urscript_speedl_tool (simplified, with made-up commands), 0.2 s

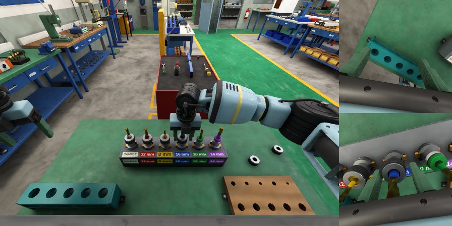R 57 452 346, -1 100 0, 100 1 1, 53. L -439 339 259, -1 100 1, 94 0 35, 90. Base. Head 0 42. Camera 600, 0 67 74, 100 0 0

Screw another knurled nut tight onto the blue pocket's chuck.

right: speedl(in_tool([0.001, 0.001, -0.002, 0.00, 0.02, 2.08]), a=5)
right: rq_move(176)
left: speedl(in_tool([0.000, 0.000, 0.000, 0.00, 0.00, 0.00]), a=5)
left: rq_move(45)
set_base([0.000, 0.000, 0.00])
set_head([0.00, 0.00])
